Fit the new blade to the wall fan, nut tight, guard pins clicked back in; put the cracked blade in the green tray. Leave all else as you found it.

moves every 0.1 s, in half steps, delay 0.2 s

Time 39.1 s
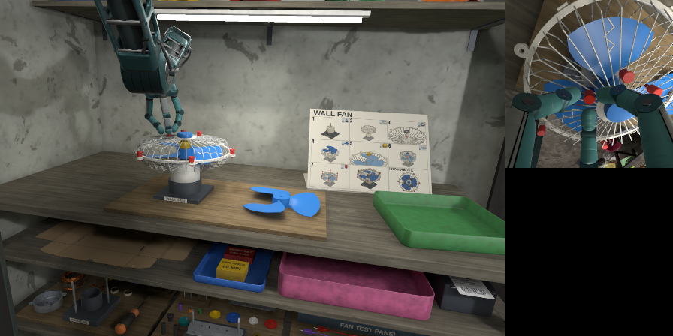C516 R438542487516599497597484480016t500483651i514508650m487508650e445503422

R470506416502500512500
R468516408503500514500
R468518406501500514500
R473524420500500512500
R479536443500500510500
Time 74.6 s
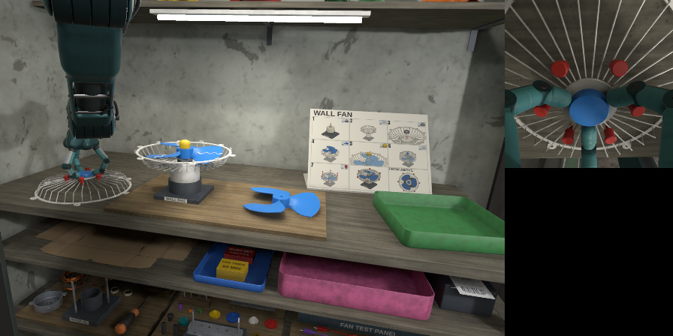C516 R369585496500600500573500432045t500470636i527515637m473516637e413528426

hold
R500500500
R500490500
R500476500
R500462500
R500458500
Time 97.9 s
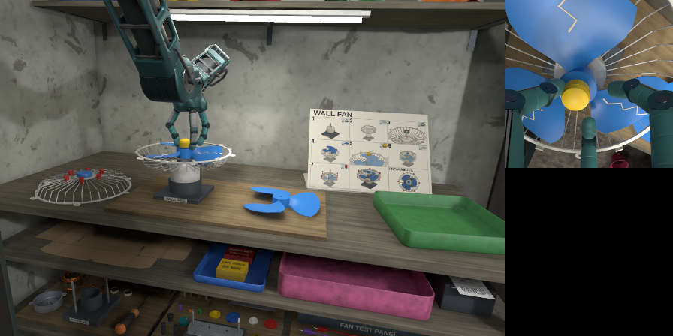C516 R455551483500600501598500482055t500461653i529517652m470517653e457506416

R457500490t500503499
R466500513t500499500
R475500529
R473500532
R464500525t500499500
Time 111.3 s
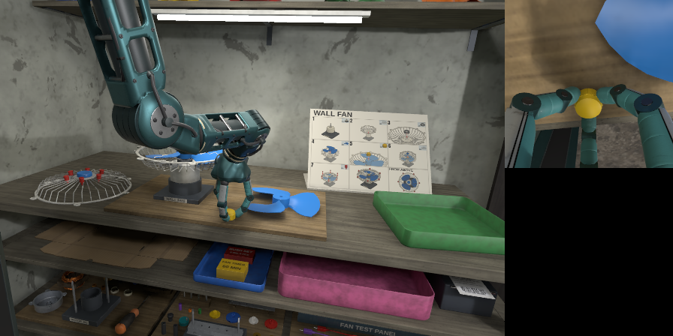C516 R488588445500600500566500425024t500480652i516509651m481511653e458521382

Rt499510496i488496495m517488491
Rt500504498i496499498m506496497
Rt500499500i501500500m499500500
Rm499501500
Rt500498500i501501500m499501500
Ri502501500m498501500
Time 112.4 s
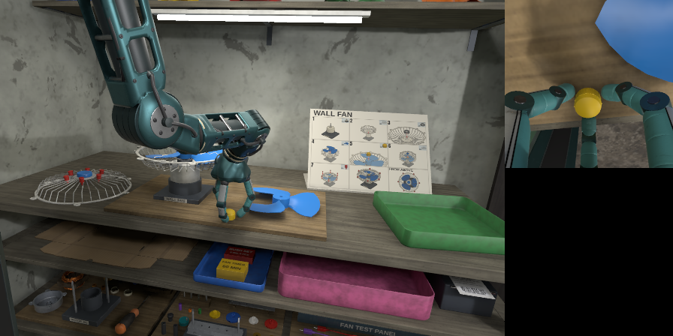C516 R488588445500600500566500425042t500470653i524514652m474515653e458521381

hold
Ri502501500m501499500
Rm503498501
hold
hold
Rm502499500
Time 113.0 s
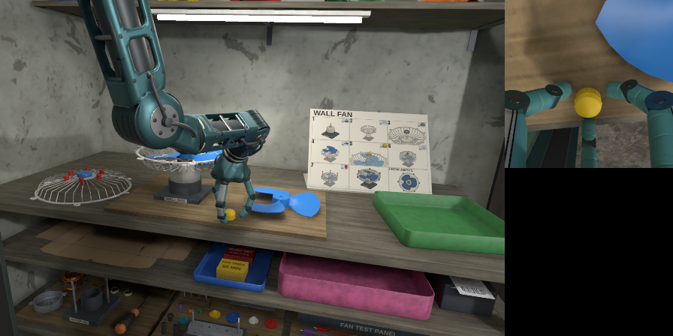C516 R488588445500600500566500425050t500468652i528516652m469518652e458521381

R500498500t500497500i502501500m499500500
R500478500t500492500i506504500m494503499
R500452500
R500422500
R500400500m498501500
R500390500
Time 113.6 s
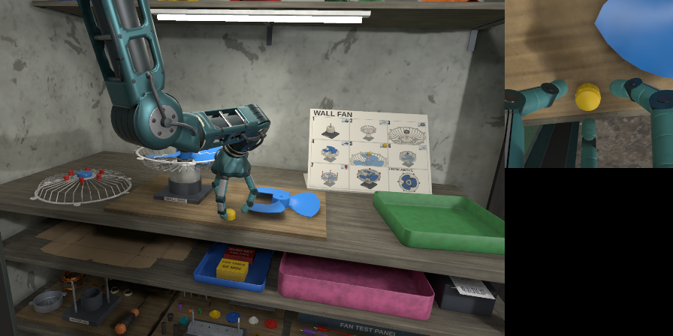C516 R488584445500600500566500425059t500462653i533519653m467519652e457521381

R500386500
R500386502
R495390507
R475418529498488500500
R453452552498474500500
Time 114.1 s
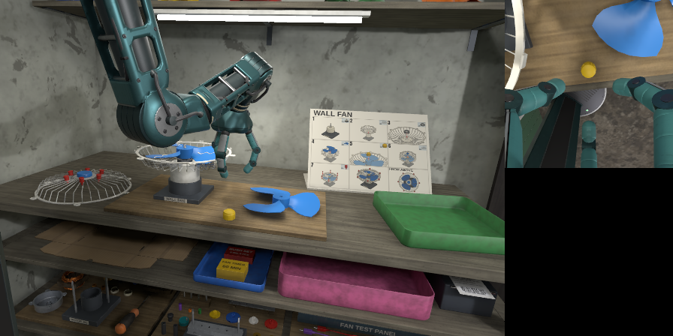C516 R488555445500600501566500425063t500460653i535520652m465520652e460520384

R438478569498464502500
R431490576500462502500
R427496579500460500500
R427498579502460500500
R427498579502460502500
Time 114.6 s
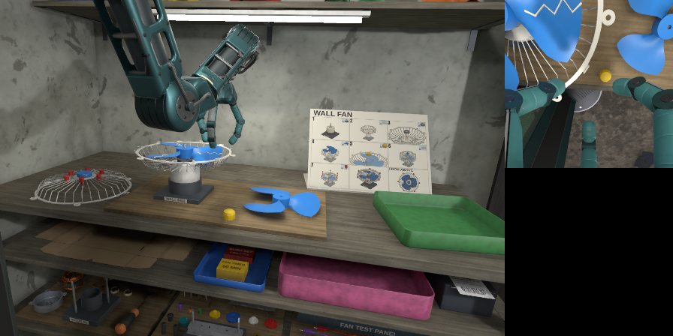C516 R476543458500600500581500442063t500460653i535520652m465520652e462516397

R429496577500462502500
R434496572500464502500
R444496561502470500500
R461498542502480500500
R480498522502488502500
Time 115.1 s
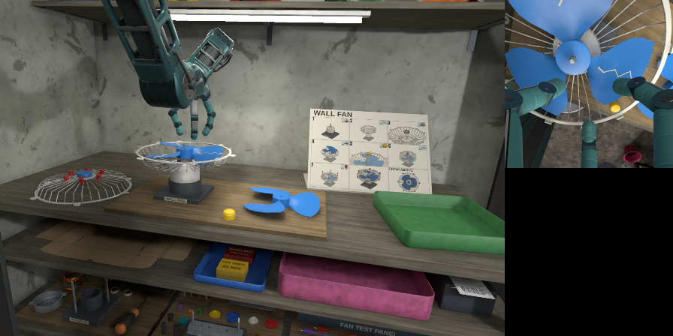C516 R459542476500600499596500471063t500460653i535520652m465520652e458507414

R491498508
R496498503500498500500
R500500502500498500500
R500500502
hold
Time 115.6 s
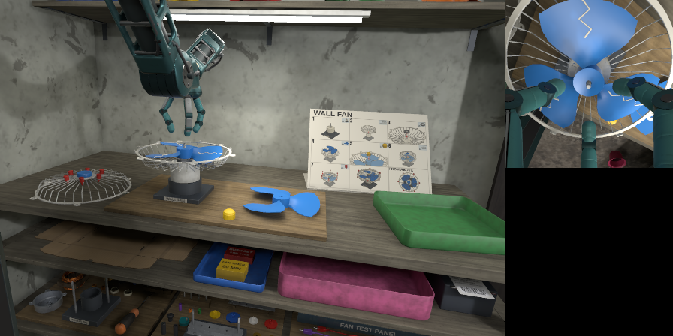C516 R451542485500600500599500485063t500460653i535520652m465520652e456503420

hold
R500518498
R500536498
R500548498
R500550500
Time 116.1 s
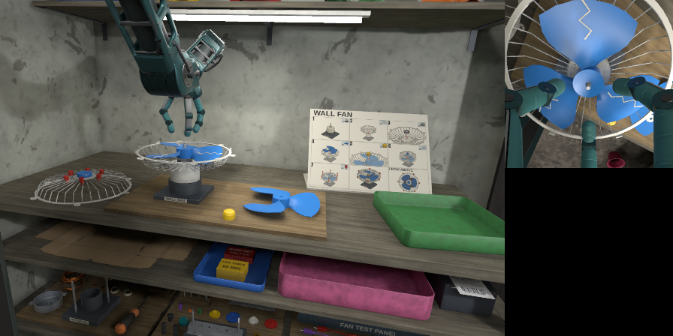C516 R451543485500600500599500485063t500460653i535520652m465520652e456503420

R500544500
R500536500
R500526500
R500516500
R500508500
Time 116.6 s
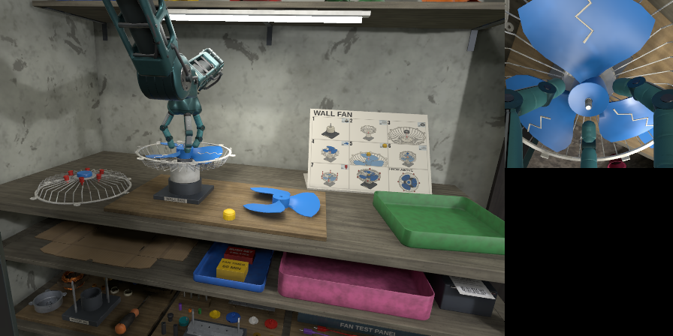C516 R451555485500600500599500485063t500460653i535520652m465520652e455505418

hold
hold
hold
Rt500505500i496497500m504498500
hold
Rt500505500
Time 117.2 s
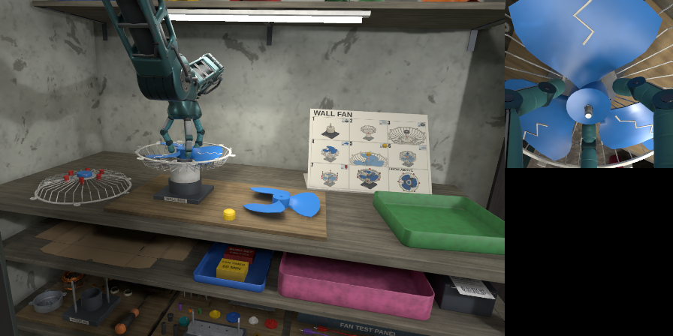C516 R451557485500600500599500485063t500460653i535520652m465520652e455505418

Rt500505500i496498500m504498500
Rt500505500i496498500m504498500
Rt500505500i496498500
Rt500502500i496498500m504498500
Rt500500499i496497500m499500500
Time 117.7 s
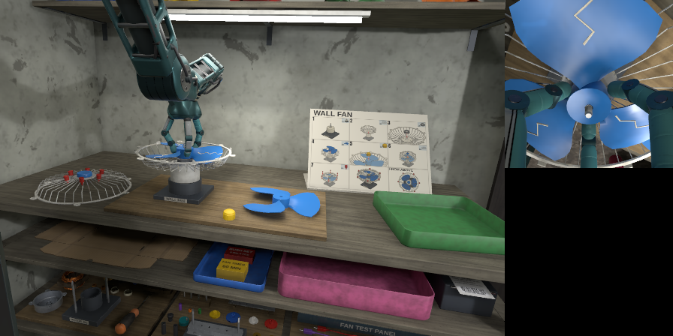C516 R451557485500600500599500485049t500468653i528516652m471517652e455505418

Rt500513495i484491493m515491494
Rt500527488i470482482m530483483
Rt500536481i460477471m541476472
Rm539477473
Ri462478473
hold
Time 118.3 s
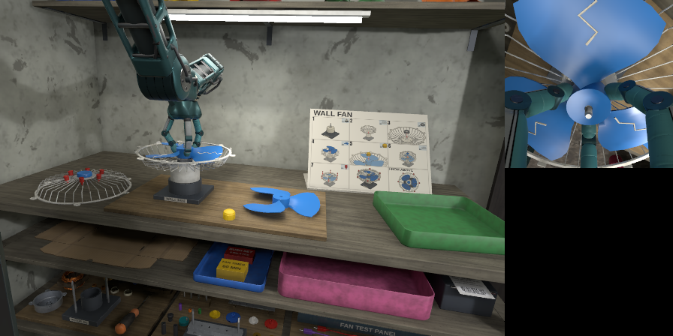C516 R451557485500600500599500485042t500471652i525514651m474515651e455505418

hold
R500490500
R500480498
R500476498
R500478500
R500476500
R500474500
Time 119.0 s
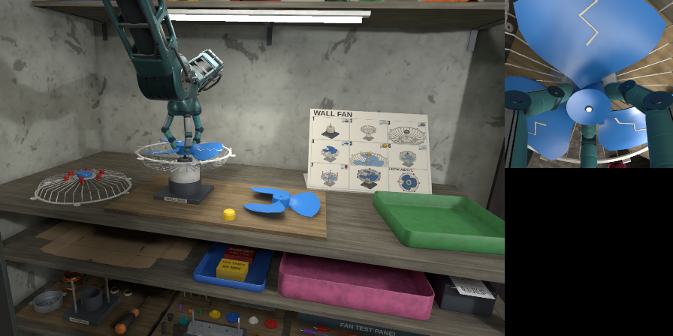C516 R451554485500600500599500485042t500471651i525514651m474515651e455505418

R500476500
R500476500
R500474500
R500472500
R500474500
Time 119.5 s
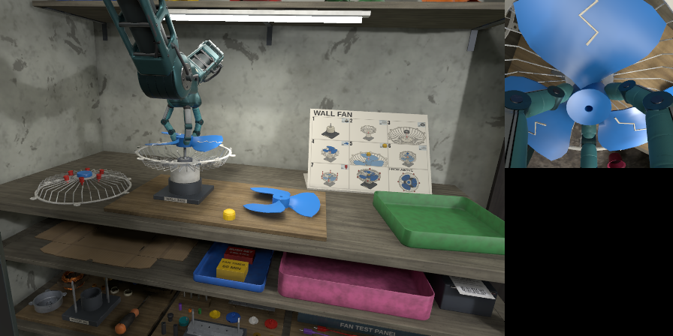C516 R451548485500600500599500485042t500471651i525514651m474515651e456504419

R500478500
R500488498
hold
hold
hold
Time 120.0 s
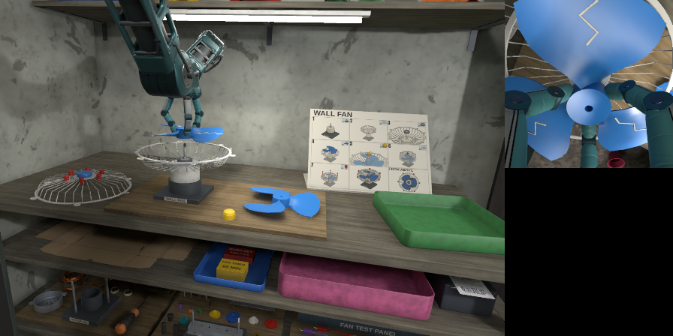C516 R451542485500600500599500485042t500471651i525514651m474515651e456503420

B500500497
B500500487
B500500473
R504498499 B500500459
Ri462477473m538477474 B500500448
Rm538477474 B500500438
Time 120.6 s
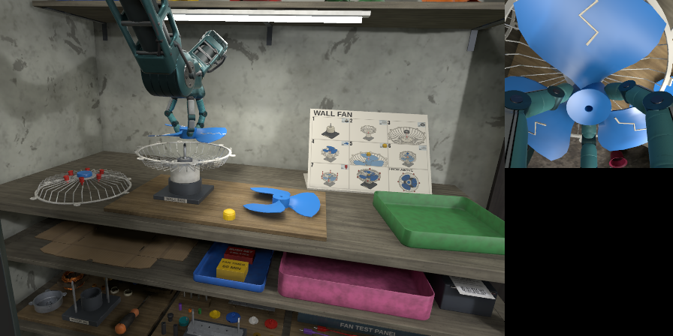C516 R455542484500600500598500482042t500471651i525514651m474515651e458503419

Rm538477474 B500500431
R502500499m538477474 B500500425
Rm538476474 B500500423
Rm538476474 B500500423
Rm538476474 B500500426
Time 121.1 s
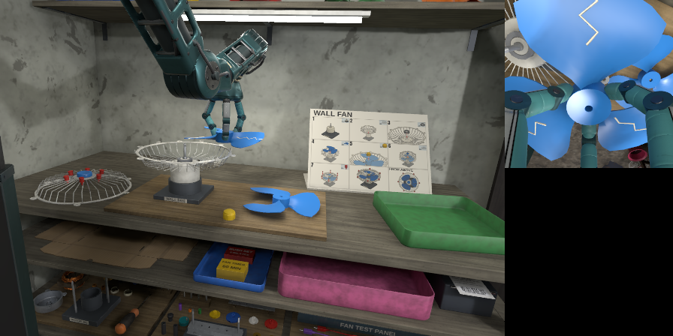C516 R481542476500600500593500463042t500471651i525514651m474515651e472503410

Rm538476474 B500500431
Rm538476474 B500500439
Rm538476474 B500500450
R497498500m538476474 B500500462
Rm538476474 B500500475
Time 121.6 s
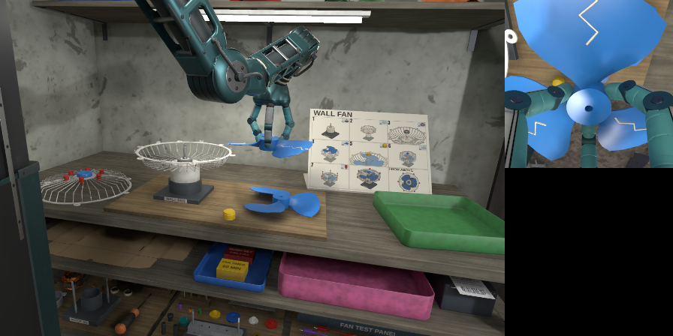C516 R513542455500600500578500438042t500471651i525514651m474515651e485503397

R497500503t500533483m538476474 B500500489
R497500503m538476474 B505500497
Rm538476474 B515500497
Ri462477473m538476474 B527500493
Rm538476474 B538500490
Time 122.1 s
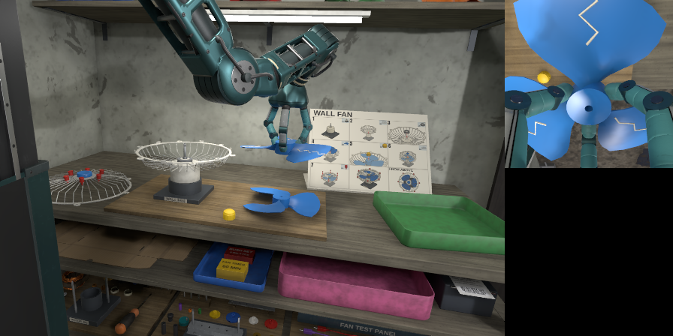C516 R521542448500600500573500431042t500471652i525514651m474515651e488503392

Ri462477473m538476474 B548499487
Ri462477473m538476474 B556499485
Ri462477473m538476474 B562499484
Ri462477473m537476474 B566499484
Ri462477473m537476474 B568499482
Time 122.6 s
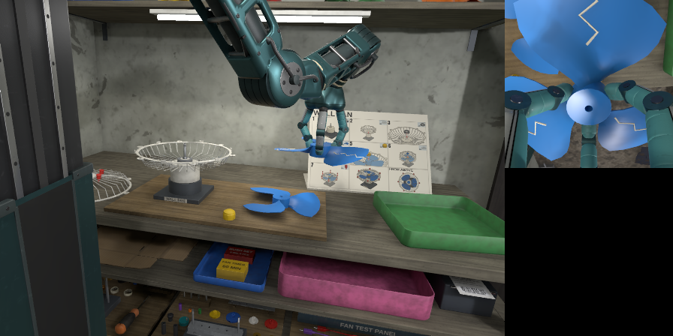C516 R542542444500600500570500429042t500471652i525514651m474515651e511503389

Ri462477473m537476474 B568499482
Ri462477473m537476474 B565499482
Ri462477473m537476474 B560499484
Ri462477473m537476474 B552499486
Ri462477473m537476474 B544499489
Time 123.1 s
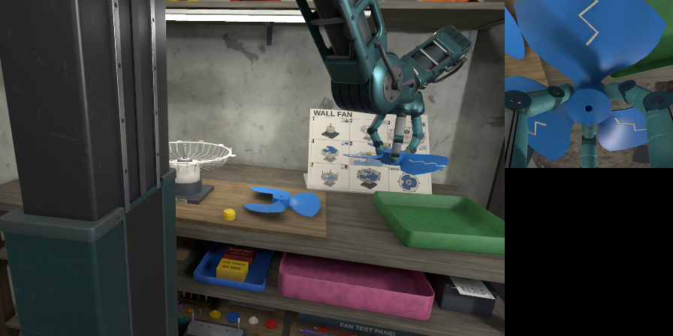C516 R586543433500600500565500424042t500471652i525514651m474515651e548503381

Ri462477473m537476474 B534500492
Ri462477473m537475474 B523500495
Ri462477473m537475474 B510500497
Ri462477473m537475474
Ri462477473m537475474
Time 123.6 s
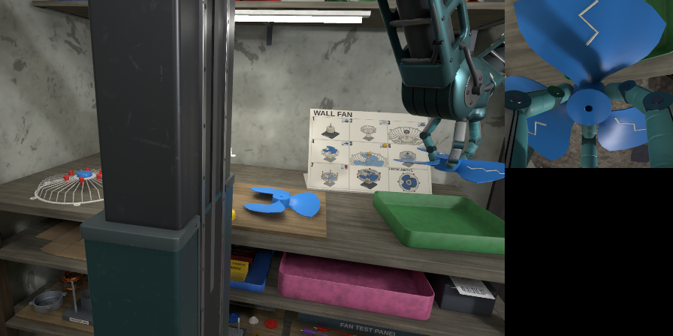C516 R611543425499600500562501422042t500471652i525514651m474515651e570503375

Ri462477473m537475474
Ri462477473m537475474
Ri462477473m537475474
Ri462477473m537475474
Ri462477473m537475474
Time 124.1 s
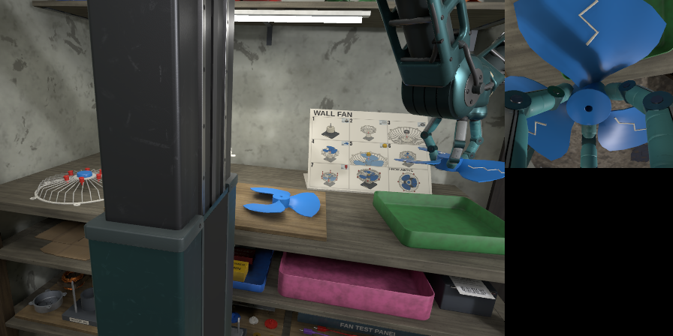C516 R610542425500600500562500422042t500471652i525514651m474515651e570503375

Ri462477473m537475474
Ri462477473m537475474
Ri462477473m537475474
R506494505500502500500i462477473m537475474
R516484519500506500500i462477473m537475474
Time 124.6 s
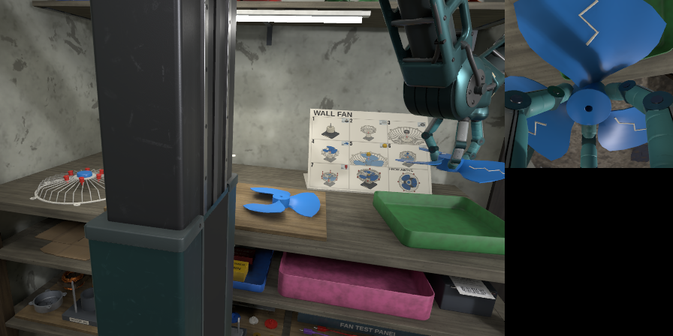C516 R611542425500600500562500422042t500471652i525514651m474515651e570503374

R524468538500510500500i462477473m537475474
R536452556500516500500i462477473m537475474
R545442567500520500500i462477473m537475474
R550438574500522500500i462477473m537475474
R548438573501522498500i462477473m537475474
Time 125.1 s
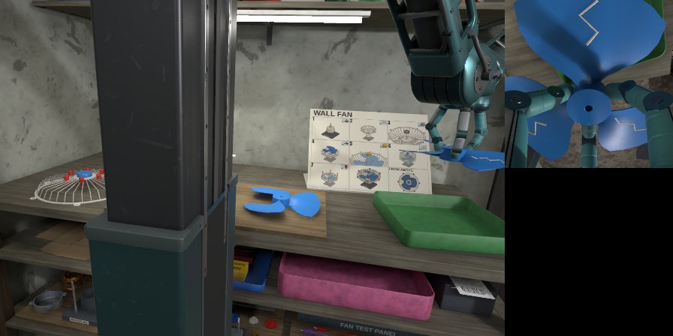C516 R616536432500600500556500417042t500471652i525514651m474515651e575497380

R546442566501520498500i462477473m537475474
R537454552501516498500i462477473m537475474
R522468534501510498500i462477473m537475474
R511482518i462477473m537475474
R505492506501502498500i462477473m537475474
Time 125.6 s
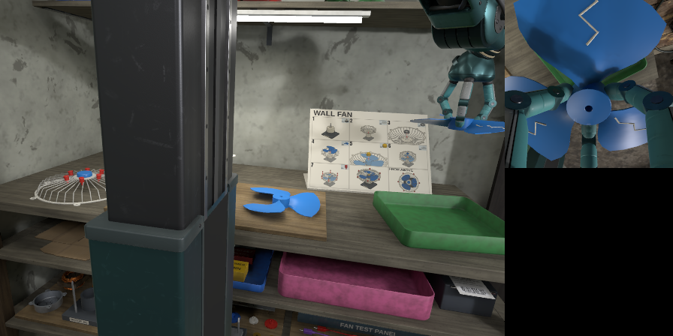C516 R628522450499600500540500409042t500471652i525514651m474515651e585474392

Ri462477473m537474474
Ri462477473m537474474
Ri462477473m537474474
R500500500i462477473m537474474
R500506500i462477473m537474474e500506500
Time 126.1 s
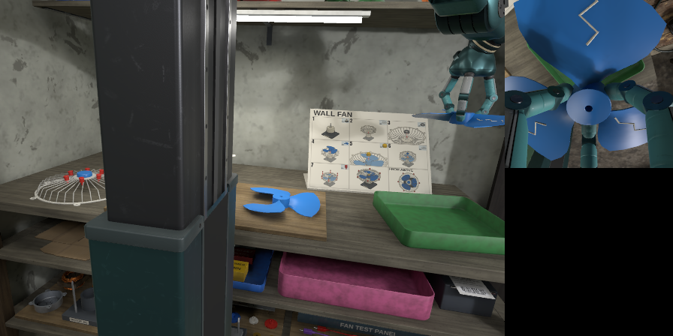C516 R629520452500600500538500408042t500471652i525514651m474515651e586470394

R500518500i462477473m537474474e500518500
R500530500i462477473m537474474e500532500
R500540500i462477473m537474474e500540500
R500548500i463477473m537474474e500544500
R500554500i463477473m537474474e501544498
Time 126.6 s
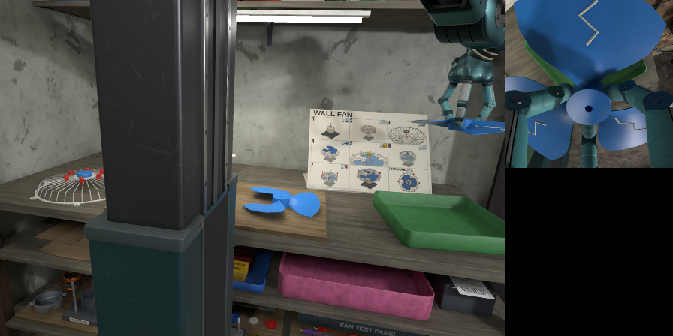C516 R629524452500600500538500408042t500471652i525514651m474515651e586474394

R500548500i463477473m537474474e501544498
R500542500i463476473m537474474e501544498
R501540498i463477473m537474474e500544500
R500542497i463477473m537474474e500544500
R498538499i463477473m537474474e500542500
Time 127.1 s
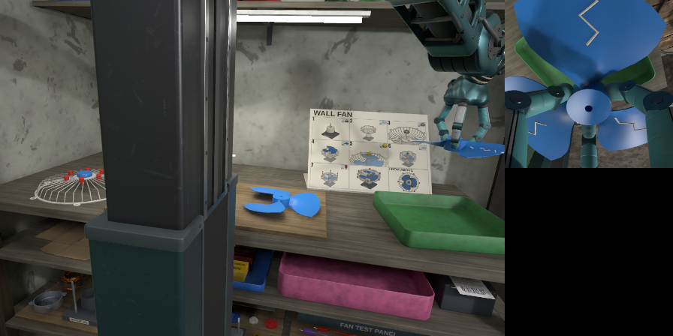C516 R629538452500600500538500408042t500471652i525514651m474515651e586486394

R500540500i463477473m537474474e500540500
R500542500i463477473m537474474e500542500
R500544500i463477473m537474474e500544500
R500542500i463477473m537474473e500544500
R500540500i463477473m537474473e500544500
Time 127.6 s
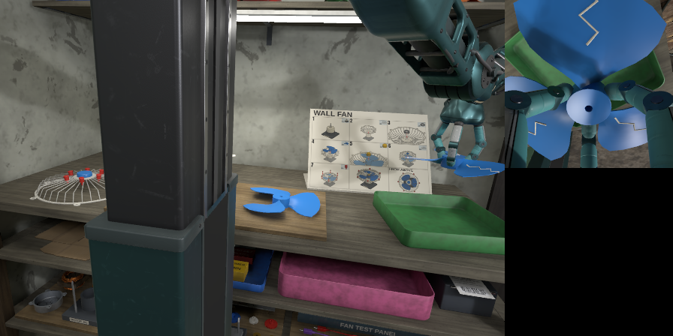C516 R629549452500600500538500408042t500471652i525514651m474515651e586497394

R498542499t500534482i463477473m536474473e500544500
R498540499i463477473m536474473e500542500
R500538500i463477473m536474473e500540500
R500542500i463477473m536474473e500542500
R500542500i463477473m536474473e500542500
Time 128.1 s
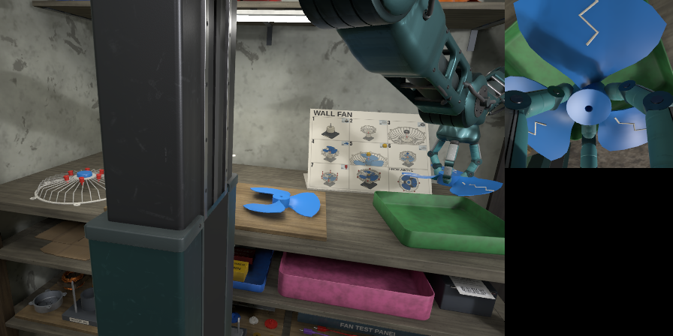C516 R629559452500600500538500408042t500471651i525514651m474515651e586508393

R500536500i463477473m536474473e500542500
R500524500i463477473m536474473e502536501
Ri463477473m536474473
Ri463477473m536474473
Ri463477473m536474473
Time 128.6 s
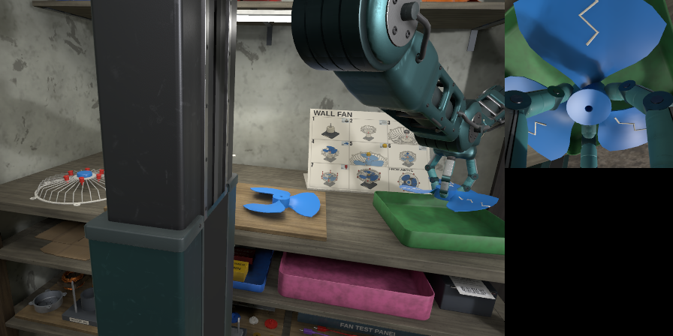C516 R629569452500600500538500408042t500471651i525514651m474515651e586519394

R498502499i463477473m536474473
Ri463477473m536474473
Ri463477473m536474473
R500510493i463477473m536474473
R501524486i463477473m536474473
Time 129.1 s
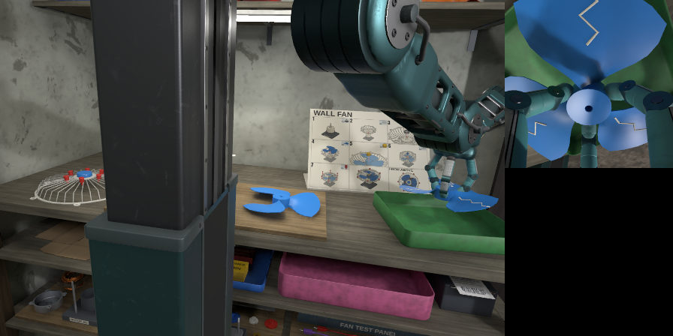C516 R629569452500600500538500408042t500471651i525514651m474515651e586520394

R500540480i463477473m536474473
R500552480i463477473m536474473
R499558484i463477473m536474473
R500558493i463477473m536474473
R500550497i463477473m536474473
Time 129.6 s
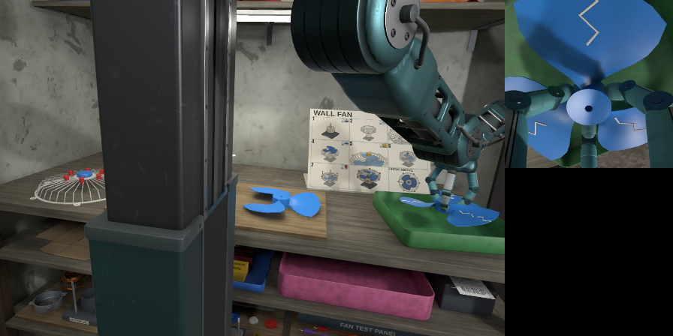C516 R629578448500600500538500408042t500471651i525514651m474515651e585525391

R501534498i463477473m536474473
R500522500i463477473m536474473
R500514500i463477473m536474473
R500508500i463477473m536473473
Ri463477473m536473473
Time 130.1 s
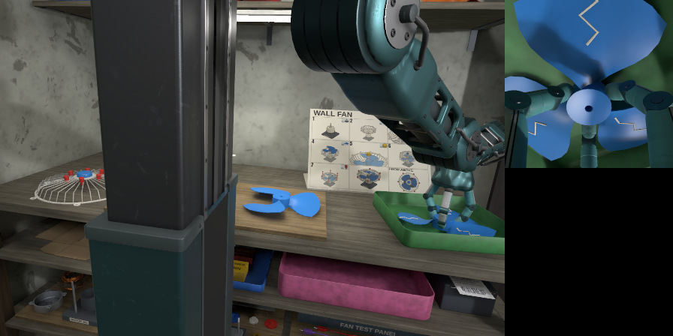C516 R629589448500600500538500408042t500471651i525514651m474515651e585526390

Ri463477473m536473473
R500504500i463477473m536473473
Rt500532483i465477475m536476475
Rt500516494i481488491m518486491
Rt500499500i500500501m501500500
Ri501500500m499500500
Rt500499500i501501500m499501500
Rt500499500i501501500m499501500
Rt500497500i502501500m498501500
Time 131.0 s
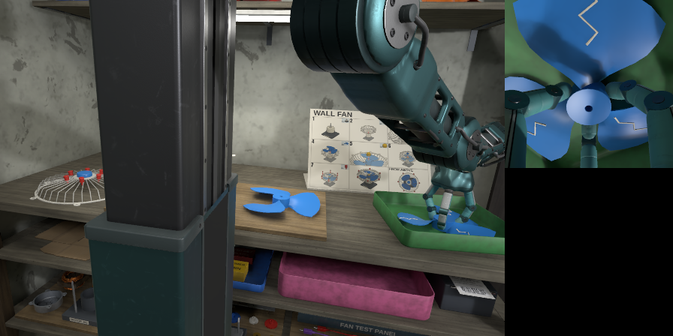C516 R629589448500600500538500408047t500469652i527515652m472516651e585526390

Rt500492500i507504500m494504500
Ri507504500
Rm496502500
Rt500498501m499501501
hold
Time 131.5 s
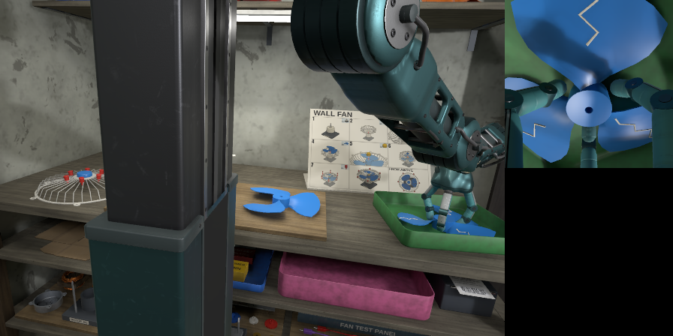C516 R629589448500600500538500408061t500461652i533519652m466519652e585526390

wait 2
R500496500
R500476500
R500454500
R500432500
R498424499500502500500
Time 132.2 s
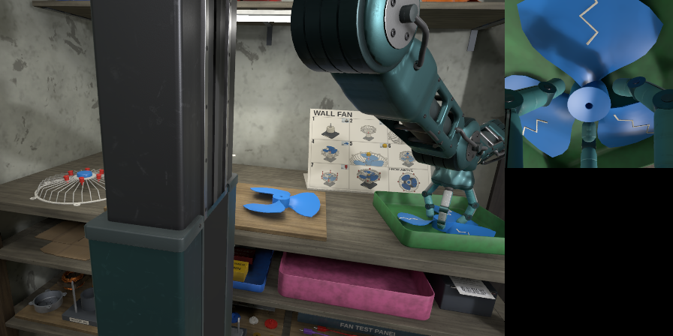C516 R629586448500600500538500408063t500460653i535520652m466520653e585527390

R491438499500510500500
R484460498499520502500
R484480498499528502500
R487490498500536500500
R488496499500540500500
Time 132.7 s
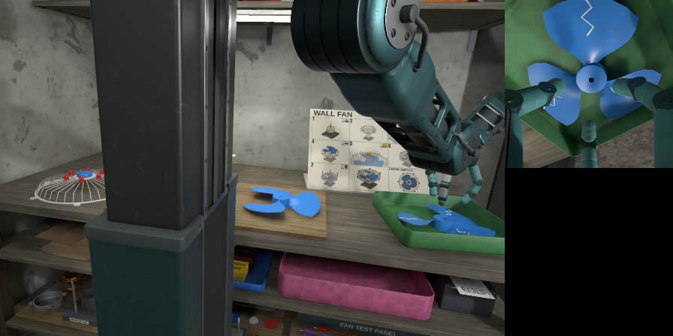C516 R627571448500600500529500404063t500460653i535520652m466520653e583529390

R488496499500540500500
R487498498500538500500
R486498499500538500500
R484500498500540500500
R484500498500540500500
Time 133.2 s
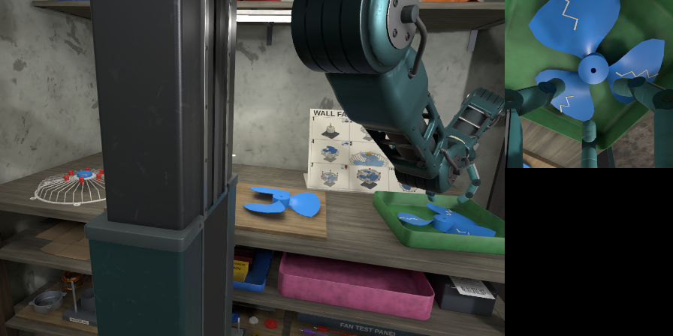C516 R624570447500600500494500400063t500460653i535520652m466520653e578537389

R484500498500538500500
R486500499500536500500
R488500499500530500500
R491500499500522500500
R496500499500512500500
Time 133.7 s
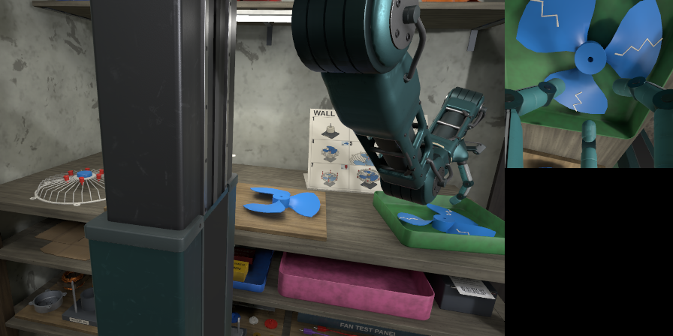C516 R620570447500600501460501408063t500460653i535520652m466520653e572542389

R498500499500506500500
hold
hold
hold
B494500502
B484500504
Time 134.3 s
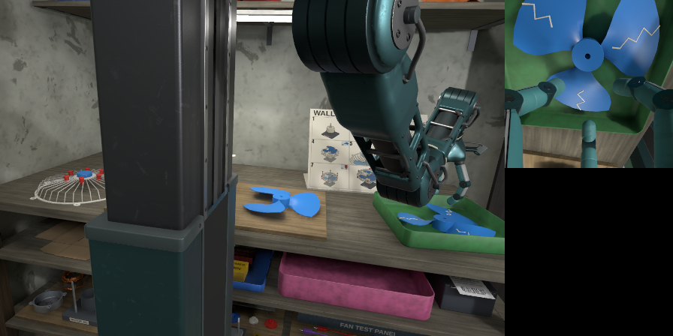C516 R619570447500600501453501412063t500460653i535520652m466520653e570544389

B471500507
R492496501498500499500 B461500511
B451499514
R494498501 B443499516
B437499516
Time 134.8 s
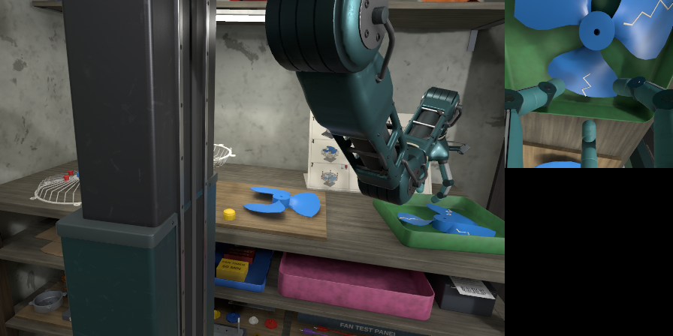C516 R608570450500600501454500411063t500460653i535520652m466520653e559543392

B433499517
B432499518
B432499517
B436499517
B441499516
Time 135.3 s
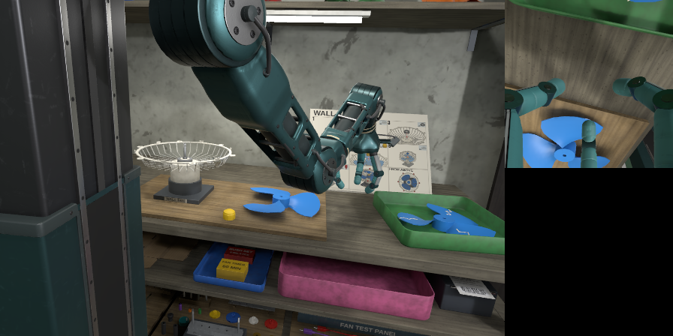C516 R568570462500600500460500408063t500460653i535520652m466520653e524543401

B448499514
B456499511
B467500508
B479500504
B491500502
